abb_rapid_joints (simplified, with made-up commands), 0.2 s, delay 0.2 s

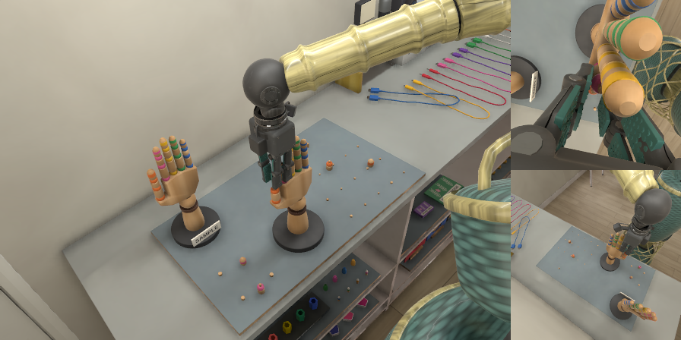R joints 146 28 60 112 -45 -78 -32, 573 -25 264, 0 -1 -100, -99 -12 0, 18. Torso joints 427. Camera 26 308 892, 64 -33 -69, -54 -83 -11
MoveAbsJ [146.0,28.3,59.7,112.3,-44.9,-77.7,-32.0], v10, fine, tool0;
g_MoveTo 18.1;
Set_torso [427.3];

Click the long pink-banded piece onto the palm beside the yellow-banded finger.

MoveAbsJ [146.0,29.0,59.6,112.3,-44.4,-77.5,-32.5], v20, fine, tool0;
g_MoveTo 36.3;
Set_torso [425.7];
